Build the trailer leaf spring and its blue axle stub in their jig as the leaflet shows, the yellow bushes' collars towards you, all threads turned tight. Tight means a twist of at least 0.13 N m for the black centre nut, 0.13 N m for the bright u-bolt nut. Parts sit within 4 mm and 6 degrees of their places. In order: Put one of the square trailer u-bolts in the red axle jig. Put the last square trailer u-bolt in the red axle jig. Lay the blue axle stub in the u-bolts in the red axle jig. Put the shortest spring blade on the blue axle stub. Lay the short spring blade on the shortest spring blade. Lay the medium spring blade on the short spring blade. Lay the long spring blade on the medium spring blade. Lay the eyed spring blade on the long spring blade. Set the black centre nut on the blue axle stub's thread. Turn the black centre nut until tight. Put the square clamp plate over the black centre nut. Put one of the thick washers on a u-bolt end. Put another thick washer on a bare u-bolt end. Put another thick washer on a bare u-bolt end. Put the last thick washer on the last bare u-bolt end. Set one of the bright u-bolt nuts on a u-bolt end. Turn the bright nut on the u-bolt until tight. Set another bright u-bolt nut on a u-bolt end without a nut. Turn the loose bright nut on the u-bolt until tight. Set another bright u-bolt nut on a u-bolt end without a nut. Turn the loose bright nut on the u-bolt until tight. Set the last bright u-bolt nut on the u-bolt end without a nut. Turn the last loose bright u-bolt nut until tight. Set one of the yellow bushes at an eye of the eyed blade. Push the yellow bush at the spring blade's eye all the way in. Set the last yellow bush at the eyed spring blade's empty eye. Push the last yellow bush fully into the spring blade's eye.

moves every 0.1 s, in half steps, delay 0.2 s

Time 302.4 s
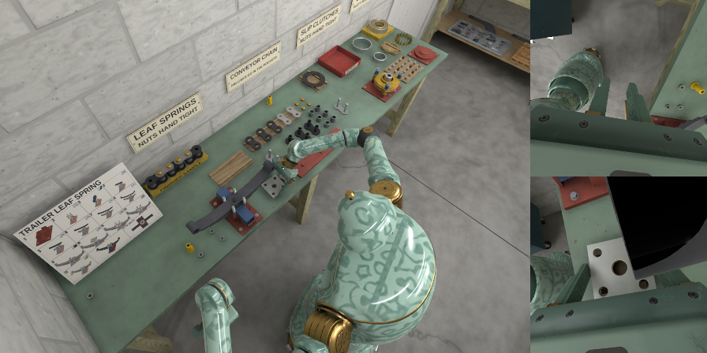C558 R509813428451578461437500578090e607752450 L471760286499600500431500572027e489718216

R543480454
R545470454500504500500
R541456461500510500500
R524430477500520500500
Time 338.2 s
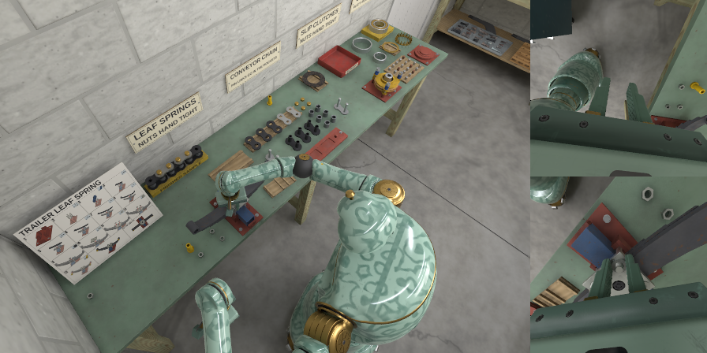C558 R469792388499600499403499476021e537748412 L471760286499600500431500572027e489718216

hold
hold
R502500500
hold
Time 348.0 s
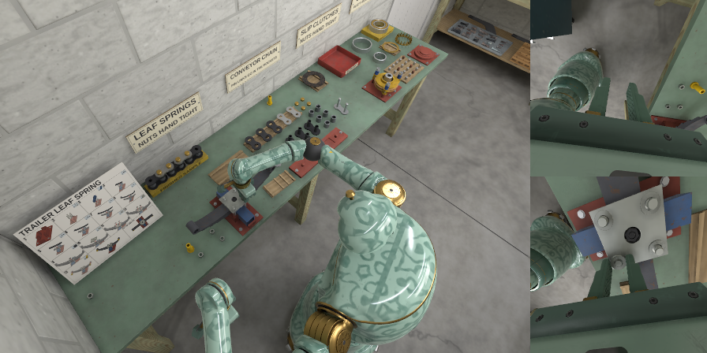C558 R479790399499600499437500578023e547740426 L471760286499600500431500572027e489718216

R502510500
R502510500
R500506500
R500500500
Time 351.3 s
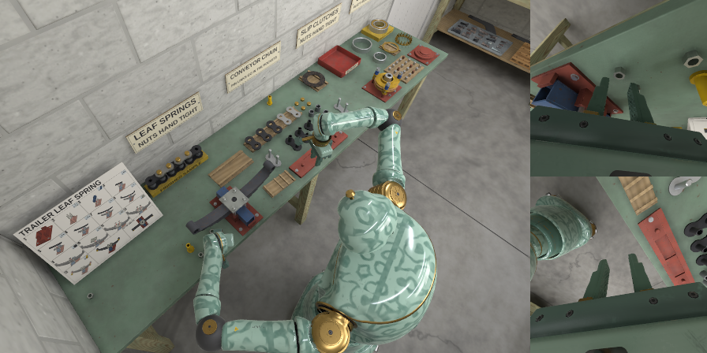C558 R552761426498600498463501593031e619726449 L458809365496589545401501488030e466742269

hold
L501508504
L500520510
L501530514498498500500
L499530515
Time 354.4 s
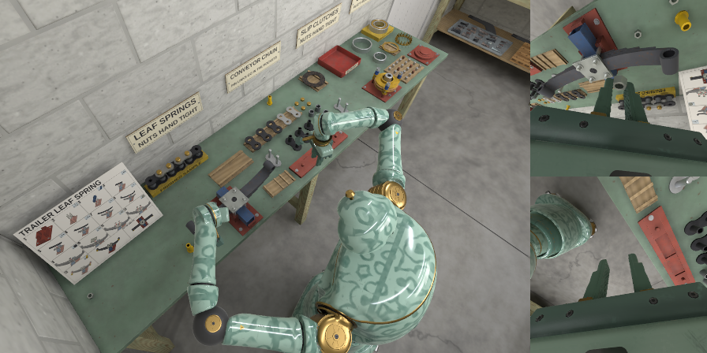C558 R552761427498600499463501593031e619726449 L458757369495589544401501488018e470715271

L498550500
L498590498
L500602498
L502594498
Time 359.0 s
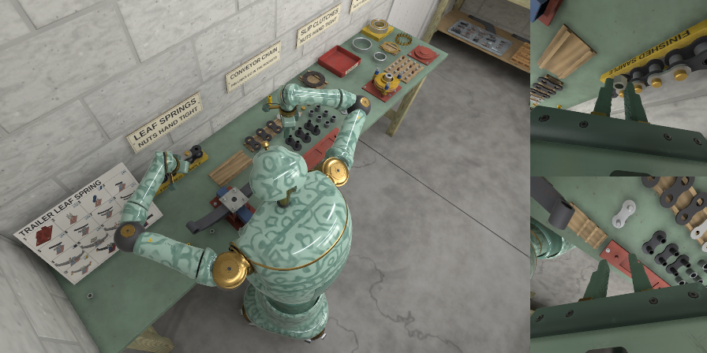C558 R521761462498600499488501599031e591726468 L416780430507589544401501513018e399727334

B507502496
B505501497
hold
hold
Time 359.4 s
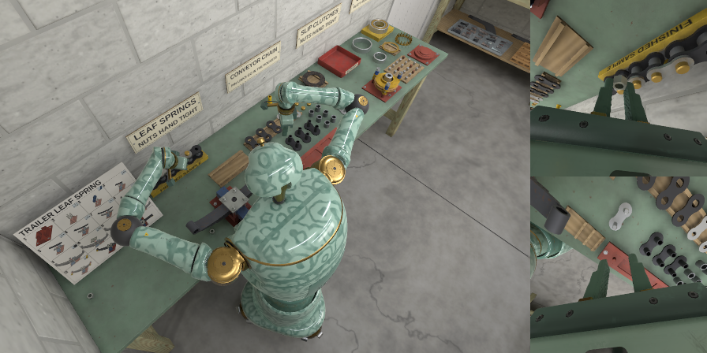C558 R520761464498600499489501599031e590726469 L414780434507589544401501515018e396727337

hold
hold
hold
hold
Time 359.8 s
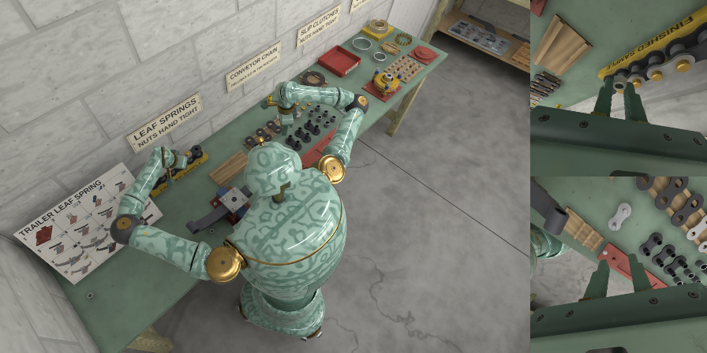C558 R520761465498600499489501599031e590726469 L414779434507589544401501515018e396727337

hold
L516496488
L530494479500494500500
L541494473500474500500
L544496468500450500500
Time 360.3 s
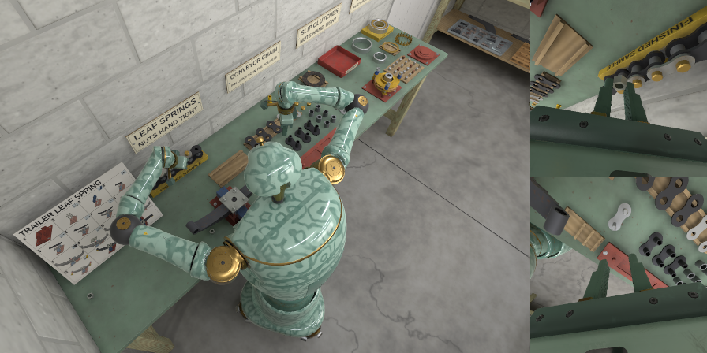C558 R520761465498600499489501599031e590726469 L416779433507589544401501514018e396726336

L546498466500436500500
L548500465498432500500
L547500463498432498500
L547500463500434500500
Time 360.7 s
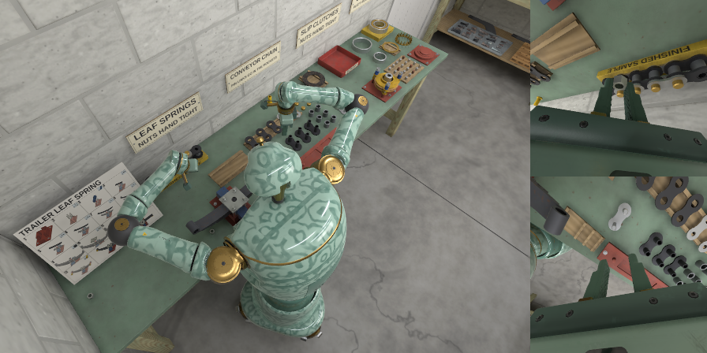C558 R520761465498600499489501599031e590726469 L425779426491589544402501479018e397721337

L547500461500434500500
L547500461500432500500
L549500461498432500500
L549500459498432500500
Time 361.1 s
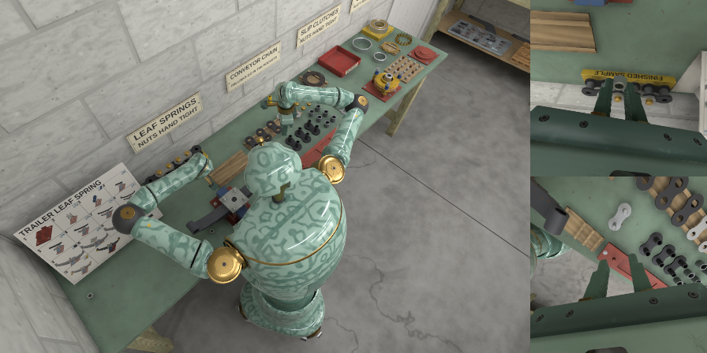C558 R520761465498600499489501599031e590726469 L435779418472589535423501436018e402717347

L551498459500432498500
L551498459500432498500
L551500459498434500500
L551502459498434500500
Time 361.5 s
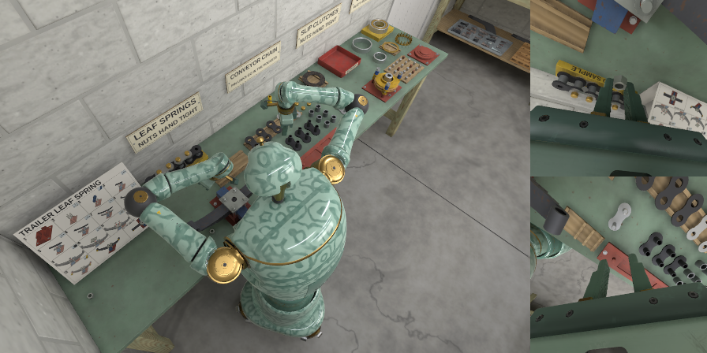C558 R520761465498600499489501599031e590726469 L445779410460590518463501407018e411714358

L547508463500438500500
L540514469500446500500
L530518477500464500500
L521516485500484498500
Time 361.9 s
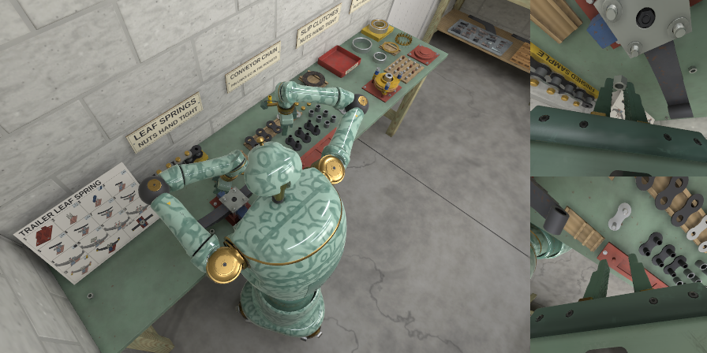C558 R520761465498600499489501599031e590726469 L455781402456590497508501400018e417717368

L511510492
hold
L500500500500500500500
hold
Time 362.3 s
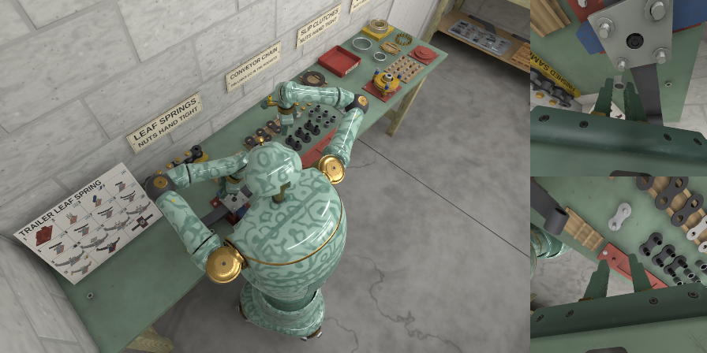C558 R520761465498600499489501599031e590726469 L459783399458590492519500402018e418719370

hold
L500502498
L500506498
L500508500
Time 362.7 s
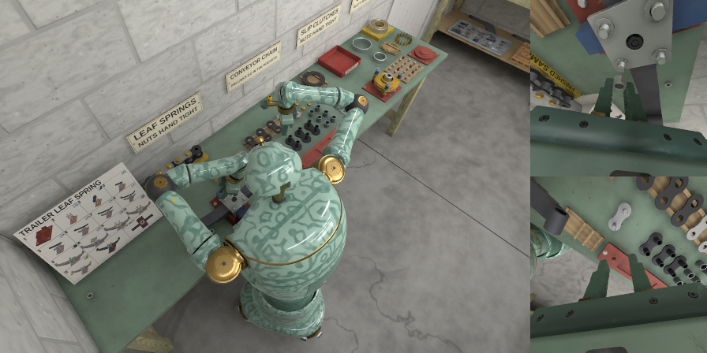C558 R520761465498600499489501599031e590726469 L459784399458590492519500402018e418719370

L502508500
L502508500
L502510500
L500510500
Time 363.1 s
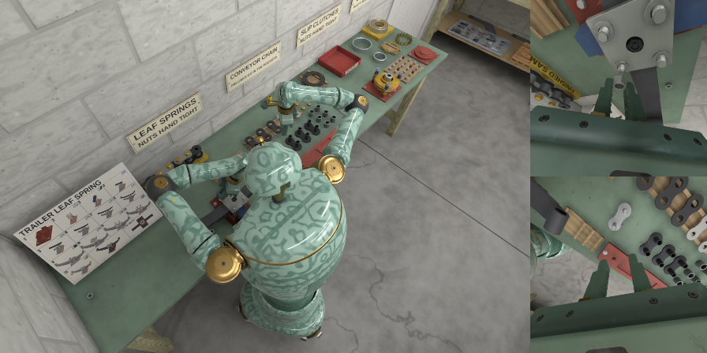C558 R520761465498600499489501599031e590726469 L459785400458590492519500402018e418721370

L500510500
L500508498
L500508498
L500510500
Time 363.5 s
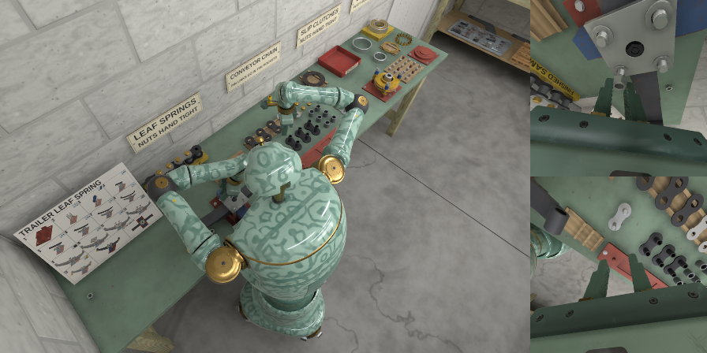C558 R520761465498600499489501599031e590726469 L459788400458590492519500402018e418722371

L502510500
L502510500
L500508498
L500500500
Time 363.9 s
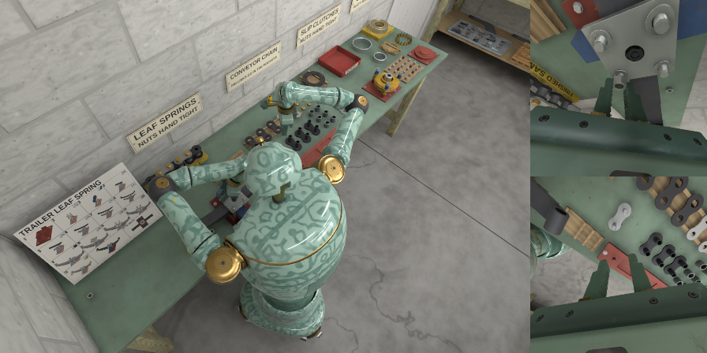C558 R520761465498600499489501599031e590726469 L459789400457590492520500402018e418723371

L500498500500500500500
hold
hold
hold
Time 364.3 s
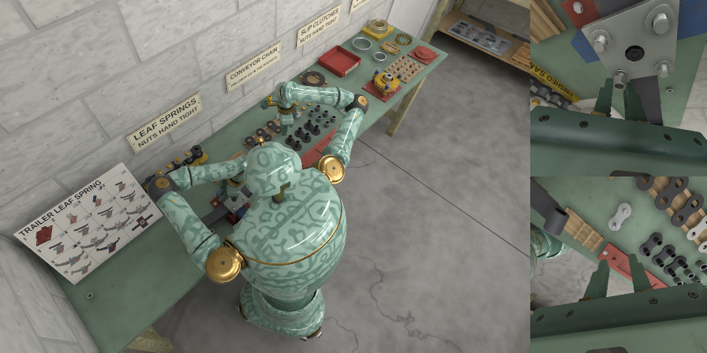C558 R520761465498600499489501599031e590726469 L459789400458590492520500402018e418723371

hold
L500498500500500500510
hold
L500498500503500493500
L502500500505500483500
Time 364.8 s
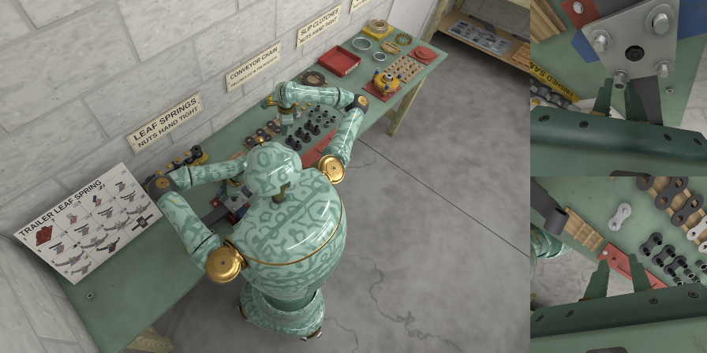C558 R520761465498600499489501599031e590726469 L459789400458590492520500402028e418723371

L504504499507500468500
L506504499507500458500
L506504499509500455500
L506502499508500460500
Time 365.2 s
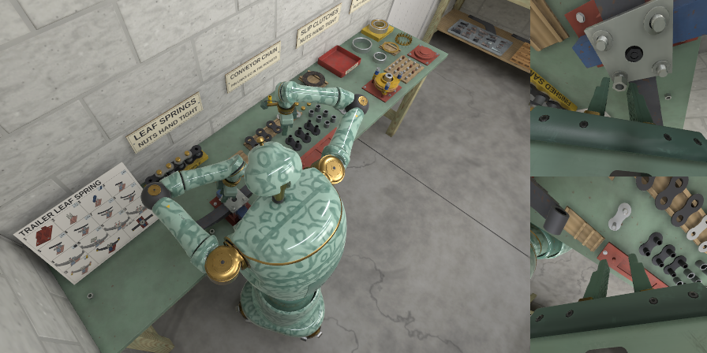C558 R520761465498600499489501599031e590726469 L459789400477597496520501402028e410730363

L504502499506500470500
L504500499504500481500
L502500500
hold
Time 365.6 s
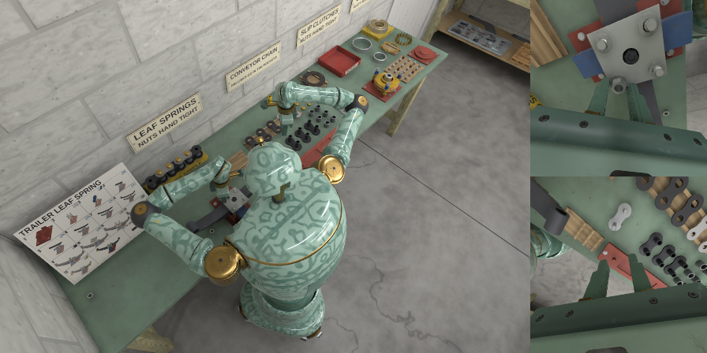C558 R520761465498600499489501599031e590726469 L460790400499600501520501402028e403739354

hold
L502500500500544500472
L502500500500590500500
L500500500500612500500
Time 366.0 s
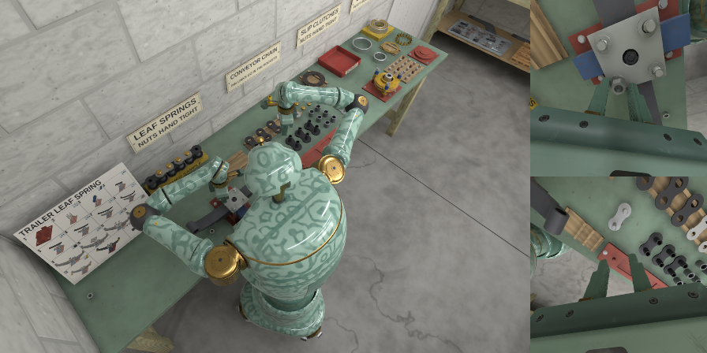C558 R520761465498600499489501599031e590726469 L460790400501600501509501400019e403738353

L500500500500612500500
L500500498500612500500
L502500498500612500500
L502500498500614500500
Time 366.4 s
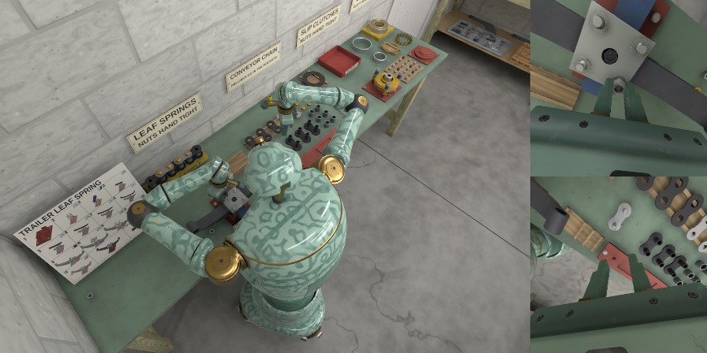C558 R520761465498600499489501599031e590726469 L460790400501600501434501425018e403732353

L500500500500614500500
L500500500500612500500
L500500500500612500500
L502500498500614500500
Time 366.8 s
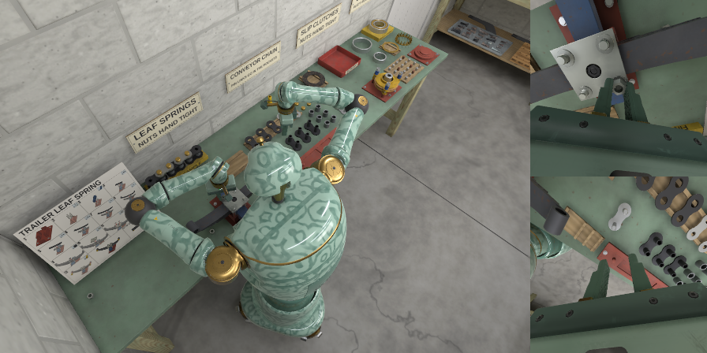C558 R520761465498600499489501599031e590726469 L460790400501600501400501496018e404726353

L502500498500614500500
L500500498500612500500
L500500500500612500500
L500500500500612500500
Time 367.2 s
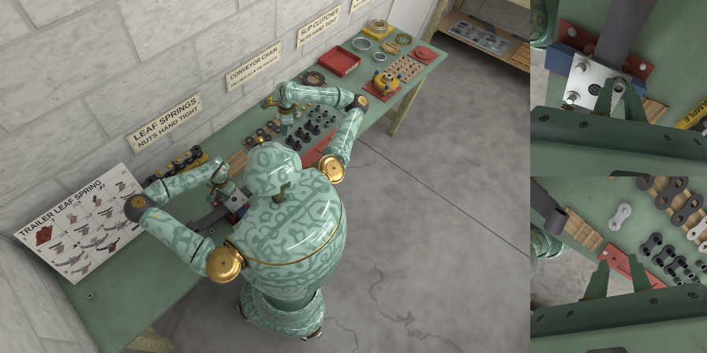C558 R520761465498600499489501599031e590726469 L460790400500600501429500570018e405721353

L500500500500612500500
L500500498500612500500
L500500498500614500500
L502500498500614500500
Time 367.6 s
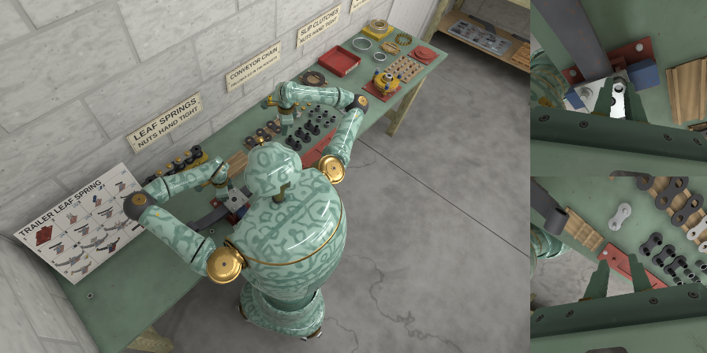C558 R520761465498600499489501599031e590726469 L460790400500600500501500600018e406717353

L500500500500612500500
L500500500500612500500
L500500500500614500500
L502500500500614500500
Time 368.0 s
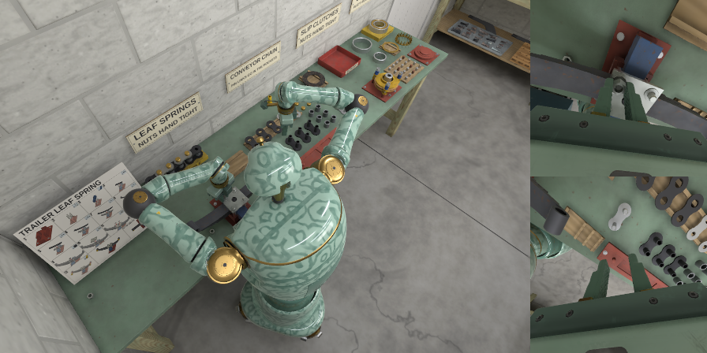C558 R520761465498600499489501599031e590726469 L460791400500600500574500568018e407714353

L502500500500606500500
L500500500500568500500
L500498500500518500511
L500498498500456500500
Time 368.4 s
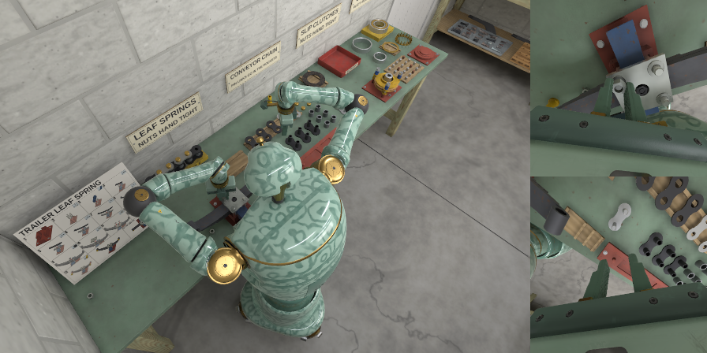C558 R520761465498600499489501599031e590726469 L460791400500600500600500505018e408711354

L502500498500406500500
L502500500500384500500
L500500500500380500500
L500500500500378500500
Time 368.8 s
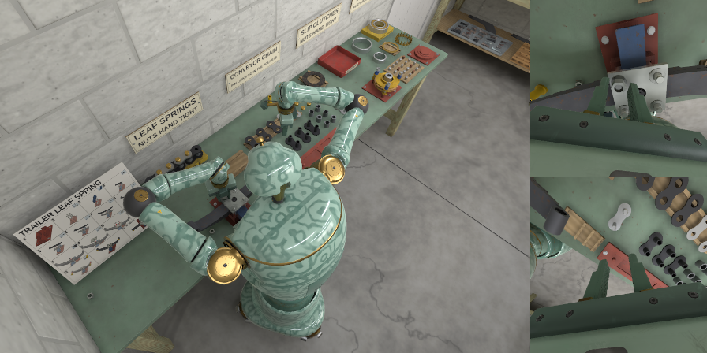C558 R520761465498600499489501599031e590726469 L460791400500600500584500555029e408713354

L500498498500378500500
L500498498500378500500
L502500498500380500500
L502500500500380500500
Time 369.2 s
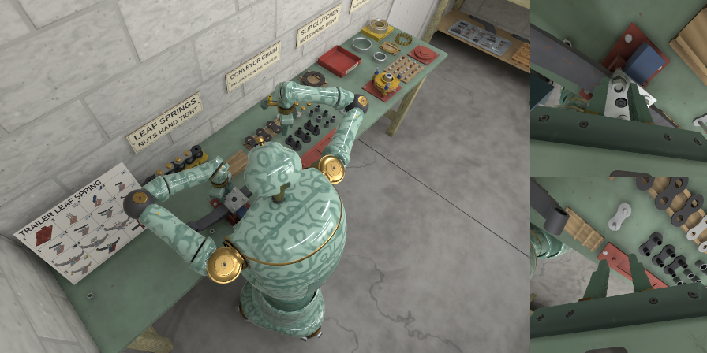C558 R520761465498600499489501599031e590726469 L460790400501600500512500599029e406717353

L500500500500378500500
L500498500500378500500
L500500498500380500500
L500500500500380502500
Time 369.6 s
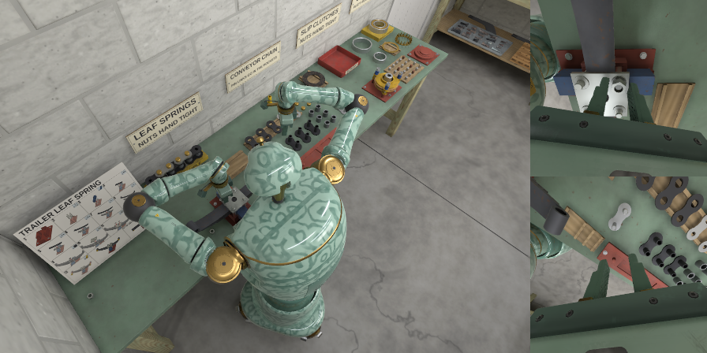C558 R520761465498600499489501599031e590726469 L460790400501600500431501573029e405721353

L502500500500378502500
L502498500500378500500
L500500498500380500500
L500500498500380500500
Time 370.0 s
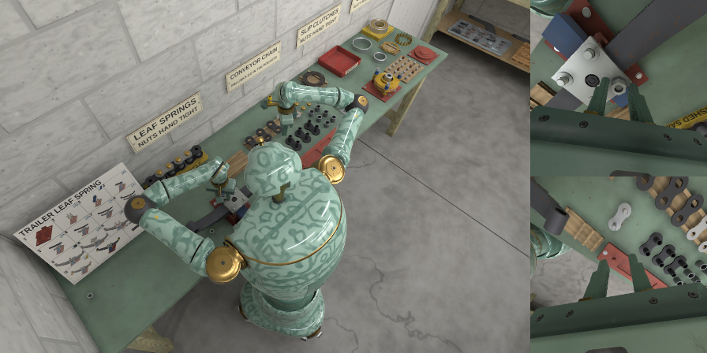C558 R520761465498600499489501599031e590726469 L460790400501600501400501494029e404726353

L502500500500378500500
L502500500500378500500
L500500500498380500500e498538502
L500498498498380500500
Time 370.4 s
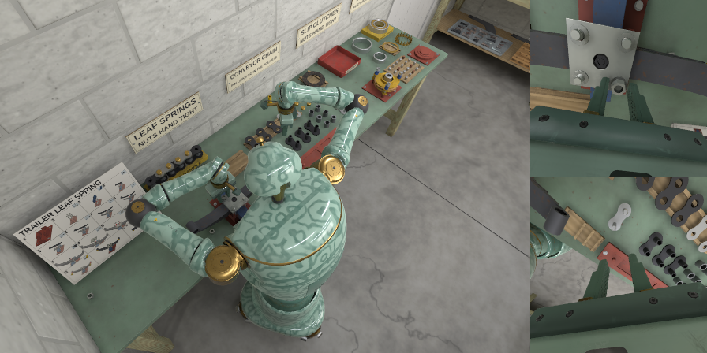C558 R520761465498600499489501599031e590726469 L460790400501600501440501420029e403732353

L500498498500380500500
L500500500500380500500
L500500500500386500500
L500500500500426500500
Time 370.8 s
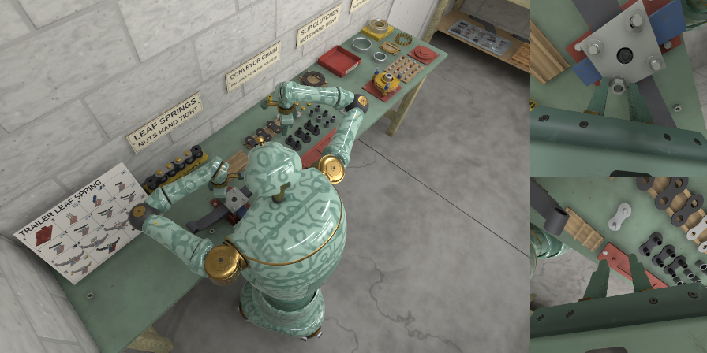C558 R520761465498600499489501599031e590726469 L460790400501600501523500403029e402740353

hold
hold
hold
L502500498498550502471
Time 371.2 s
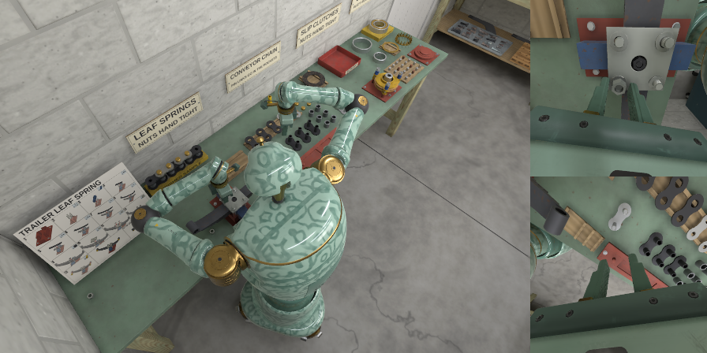C558 R520761465498600499489501599031e590726469 L460790400501600501553500415029e403742353

L504498497498598502500
L502498500500620500500
L502498500500622500500
L502498498500622500500
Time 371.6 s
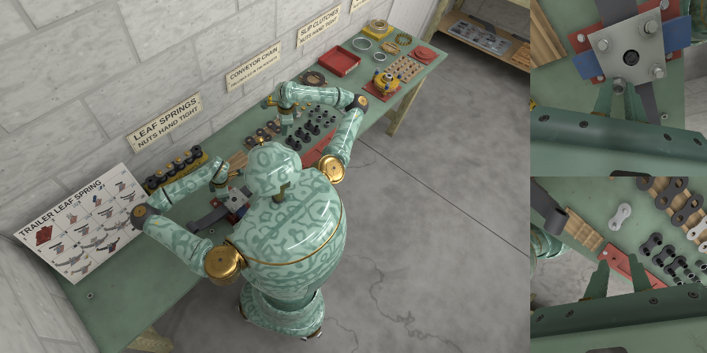C558 R520761465498600499489501599031e590726469 L460790400500600500500500400018e403737354

L502498498500620500500
L502498498500620498500
L502498498498622500500
L502498498500622500500
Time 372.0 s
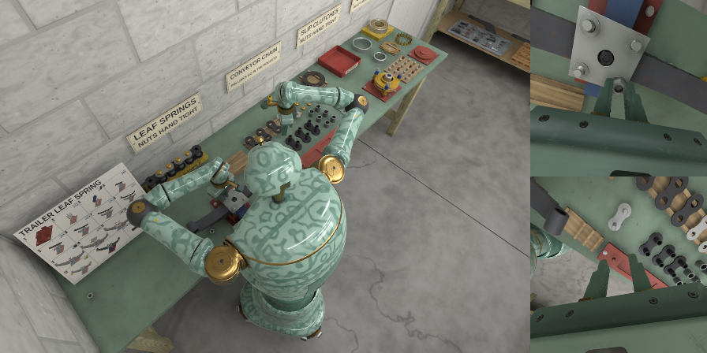C558 R520761465498600499489501599031e590726469 L460791400500600501424501435018e403730353

L502498498500620498500
L502498498498620500500
L502498498498622500500
L502498498500622500500
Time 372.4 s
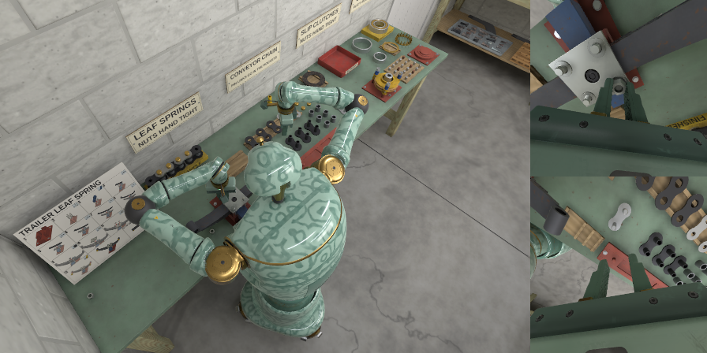C558 R520761465498600499489501599031e590726469 L460791400500600501401500517018e404724354

L502498498500620500500
L502498498498620500500
L502498498498622500500
L502498498498622500500
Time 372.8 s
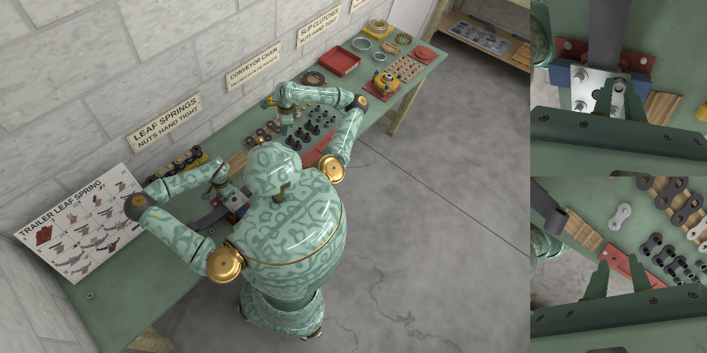C558 R520761465498600499489501599031e590726469 L460791400500600501450499586018e405719354

L502498498498622500500
L502498498498620500500
L502498498498620500500
L502498498498622500500
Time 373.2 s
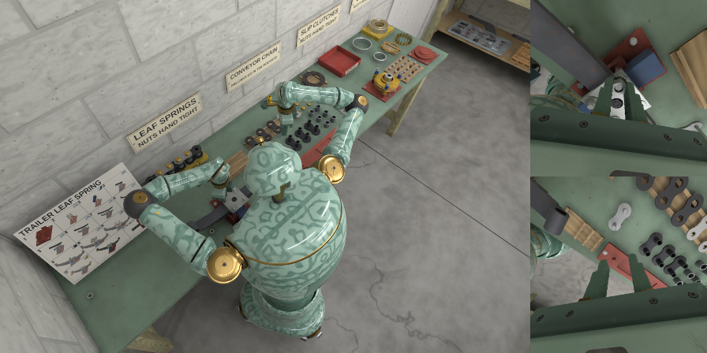C558 R520761465498600499489501599031e590726469 L460791400500600501534500594018e407715354

L502498500498622500500
L502498500498622500500
L502498500498612500500
L502498500498572500500
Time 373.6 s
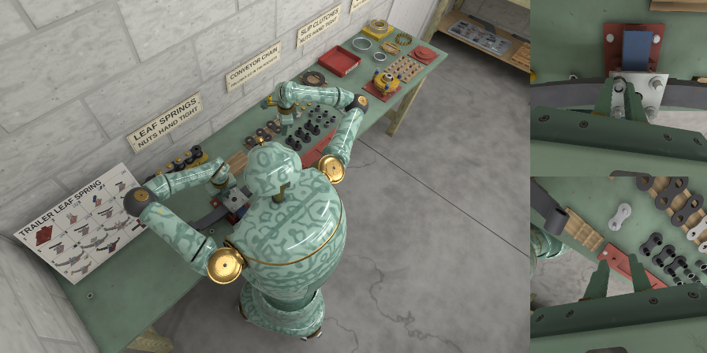C558 R520761465498600499489501599031e590726469 L460791400500600500594500534018e408712354

L502498500500520500511
L502498500500458500500
L500498500500408500500
L498498498500382500500
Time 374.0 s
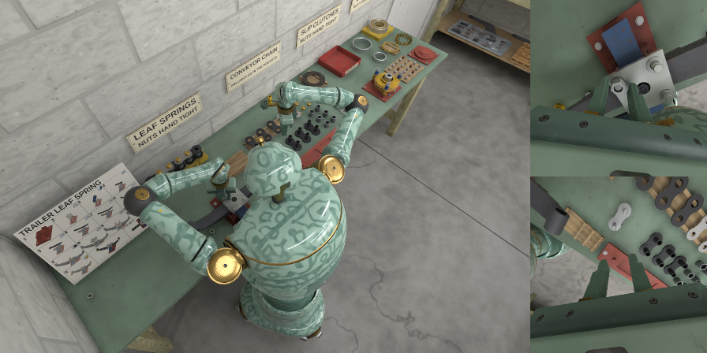C558 R520761465498600499489501599031e590726469 L461791400500600500599500515029e408711354

L500498498500378500500
L502500498500378500500
L500500500500380500500
L500500500500380500500
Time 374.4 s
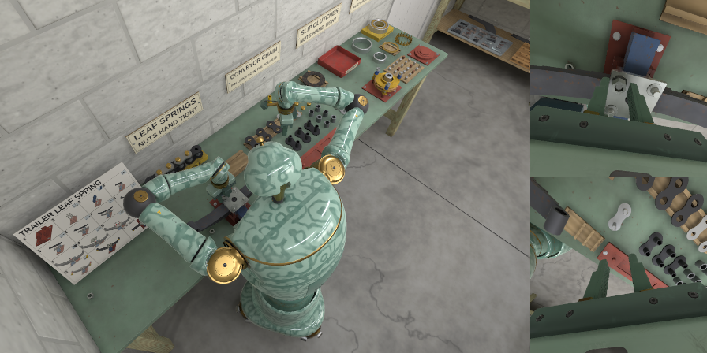C558 R520761465498600499489501599031e590726469 L460791400500600500553500585029e407714354

L500500500500378500500
L502498500500378502500
L502498498500380502500
L500500500502380500500
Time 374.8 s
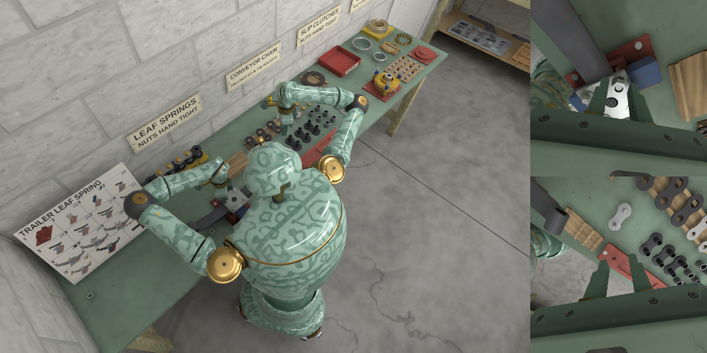C558 R520761465498600499489501599031e590726469 L460791400500600500469500595029e406718354

L500500500502378500500
L500500498500378500500
L502500498500380500500
L502500500500380502500
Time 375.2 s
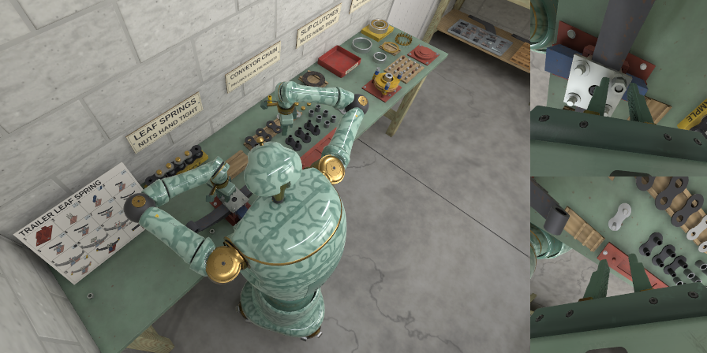C558 R520761465498600499489501599031e590726469 L460791400500600500407500537029e404723353

L500498500500378502500
L500498500500378500500
L500500498500380500500
L500500500500380500500
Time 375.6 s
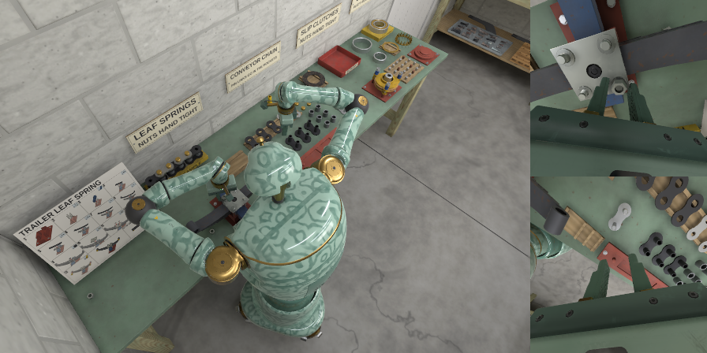C558 R520761465498600499489501599031e590726469 L460790400500600500412500453029e403728353

L502500500500380502500
L502500500500378502500
L502500498500378500500
L500500498500380500500e500542500
